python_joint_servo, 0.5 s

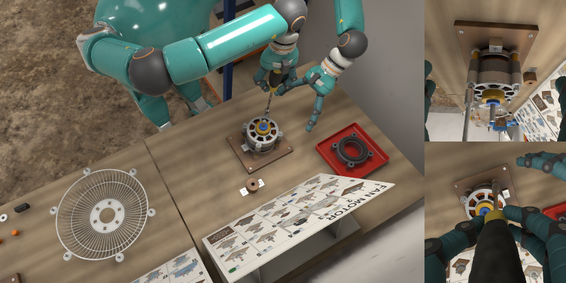R joints 142 37 -82 80 117 -95 15, 475 43 253, 0 0 -100, 51 86 1, 15, tips 0 -17 145, 12 15 146, -12 16 146. L joints 119 70 -90 92 -45 65 23, 527 108 134, -13 -56 -82, 97 -24 1, 126, tips 0 75 146, 12 -74 147, -12 -74 147. Torso joints 387. Base. Camera 762 -419 930, -36 30 -88, 68 73 -3
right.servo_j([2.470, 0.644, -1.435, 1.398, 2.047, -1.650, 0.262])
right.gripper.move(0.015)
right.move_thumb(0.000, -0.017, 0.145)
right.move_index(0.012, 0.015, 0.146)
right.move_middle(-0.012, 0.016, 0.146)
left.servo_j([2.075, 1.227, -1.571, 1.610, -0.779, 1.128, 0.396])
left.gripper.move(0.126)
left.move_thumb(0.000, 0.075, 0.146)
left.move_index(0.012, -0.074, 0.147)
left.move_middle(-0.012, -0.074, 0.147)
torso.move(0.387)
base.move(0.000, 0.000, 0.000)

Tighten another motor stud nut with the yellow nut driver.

right.servo_j([2.382, 0.616, -1.287, 1.387, 1.943, -1.742, -0.900])
right.gripper.move(0.000)
right.move_thumb(0.000, 0.003, 0.136)
right.move_index(0.012, -0.001, 0.139)
right.move_middle(-0.012, 0.002, 0.140)
left.move_thumb(0.000, 0.076, 0.146)
left.move_index(0.012, -0.073, 0.146)
left.move_middle(-0.012, -0.073, 0.147)
